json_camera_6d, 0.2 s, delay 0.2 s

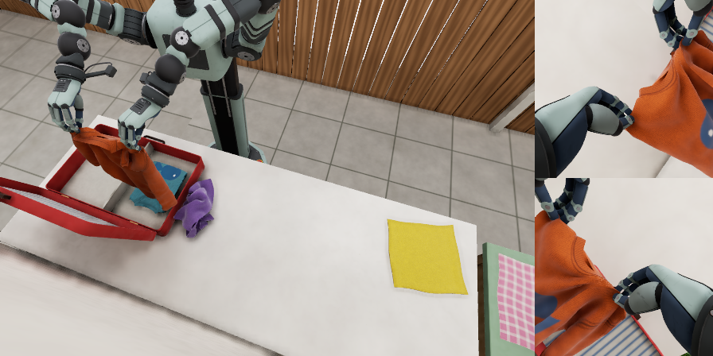R -491 -131 723, -4 84 55, -10 54 -84, 0, tips 14 36 102, 19 49 105, 3 48 105, -10 43 102. L -334 -88 697, -26 77 58, 50 -41 76, 0, tips 13 -37 102, 17 -49 106, 3 -45 104, -11 -43 102. Base. Camera 1082, 0 -48 -87
{"right": {"position": [-0.491, -0.131, 0.723], "rotation": [0.995, 0.085, -0.059, -0.096, 0.541, -0.835], "gripper": 0.000, "thumb": [0.014, 0.036, 0.102], "index": [0.019, 0.049, 0.105], "middle": [0.003, 0.048, 0.105], "ring": [-0.010, 0.043, 0.102]}, "left": {"position": [-0.334, -0.088, 0.697], "rotation": [-0.827, -0.488, 0.278, 0.500, -0.411, 0.762], "gripper": 0.000, "thumb": [0.013, -0.037, 0.102], "index": [0.017, -0.049, 0.106], "middle": [0.003, -0.045, 0.104], "ring": [-0.011, -0.043, 0.102]}, "base": [0.000, 0.000, 0.000]}

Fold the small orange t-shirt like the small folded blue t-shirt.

{"right": {"position": [-0.490, -0.131, 0.722], "rotation": [0.995, 0.086, -0.058, -0.096, 0.541, -0.835], "gripper": 0.000, "thumb": [0.015, 0.051, 0.095], "index": [0.017, 0.037, 0.100], "middle": [0.003, 0.042, 0.102], "ring": [-0.010, 0.043, 0.102]}, "left": {"position": [-0.332, -0.087, 0.697], "rotation": [-0.827, -0.489, 0.277, 0.499, -0.411, 0.763], "gripper": 0.000, "thumb": [0.016, -0.052, 0.095], "index": [0.017, -0.035, 0.100], "middle": [0.004, -0.042, 0.103], "ring": [-0.011, -0.043, 0.102]}, "base": [0.004, 0.103, -0.027]}
